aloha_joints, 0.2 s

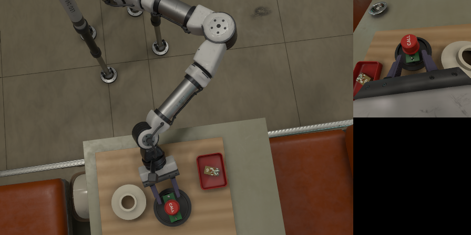R joints -36 100 96 109 137 62 -82, 873 -175 915, 81 -14 -58, -16 -99 1, 49. Torso joints 554. Camera 861 -134 2121, -15 8 -98, 49 87 0
[-0.636, 1.753, 1.677, 1.903, 2.389, 1.077, -1.424, 0.45, 0.554]

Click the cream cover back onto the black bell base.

[-0.614, 1.798, 1.637, 1.909, 2.321, 1.078, -1.392, 0.66, 0.553]
